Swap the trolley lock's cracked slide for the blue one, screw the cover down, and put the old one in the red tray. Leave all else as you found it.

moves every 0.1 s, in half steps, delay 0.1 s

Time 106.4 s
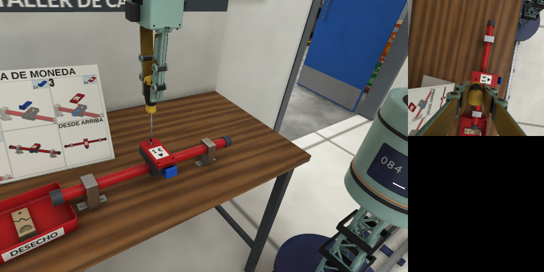C534 R475577412500600500553500415032e558409413

R501506499500586500500
R500506500500586500500
R500506500500586500500
R500506500500588500500
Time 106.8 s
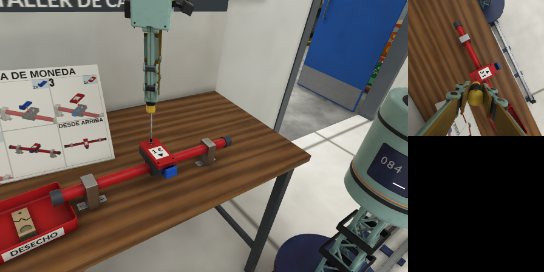C534 R475577412500600500494500400032e558409413

R500506500500588500500
R500506500500586500500
R500506500500586500500
R500506500500588500500
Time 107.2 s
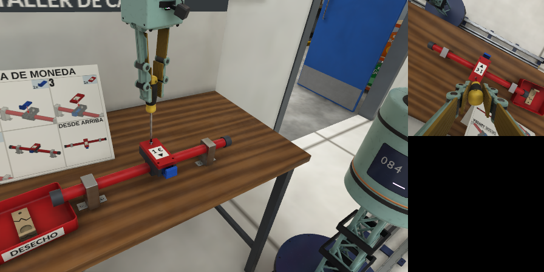C534 R475577412500600500437500422032e558409413

R500506500500588500500
R500506500501586501500
R500506500500586500500
R500506500499586501500
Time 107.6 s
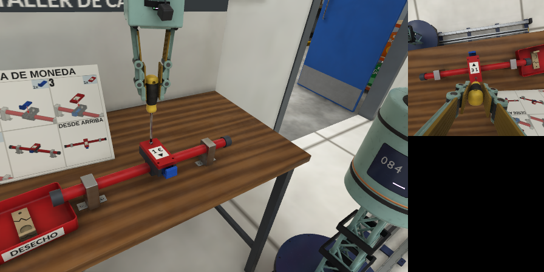C534 R475577412500600500403500474032e558409412

R500506500499586501500
R500506500499586501500
R500506500500586500500
R499506501500588500500
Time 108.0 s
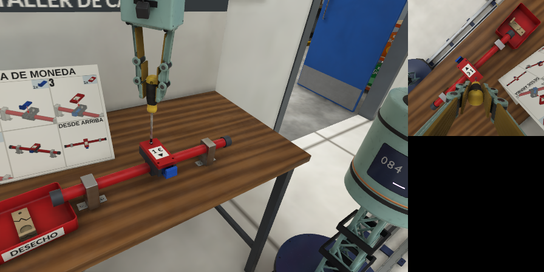C534 R475577412500600500406500534032e558409413

R501506501499588501500
R500506503499586501500
R501506501501586501500
R500506500500572500500
